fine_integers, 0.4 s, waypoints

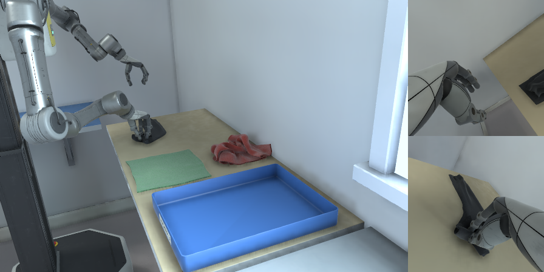R 398 -66 28, 10 8 -99, 79 60 13, 2, tips 17 40 135, 27 58 136, 6 59 136, -11 52 132. L 476 306 178, 0 0 -100, -100 2 0, 50, tips 13 -17 134, 25 -84 135, 6 -84 136, -11 -84 131. Base. Camera 153 -1498 571, 32 87 -37, 93 -37 -6
39769,-6563,2770,13614,27648,1741,189,1675,4026,13524,2689,5792,13624,619,5878,13596,-1140,5248,13207,47614,30576,17844,21997,-22399,-39,5015,1311,-1746,13436,2472,-8391,13545,640,-8372,13552,-1139,-8408,13121,0,0,0

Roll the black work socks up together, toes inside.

41457,-5277,4420,13295,28991,-1904,0,2051,7244,12141,2148,4013,12848,569,4845,13100,-1133,5118,13153,47674,30581,17817,21994,-22396,-36,5005,1313,-1675,13427,2455,-8487,13521,638,-8356,13548,-1129,-8349,13164,15,15,-5
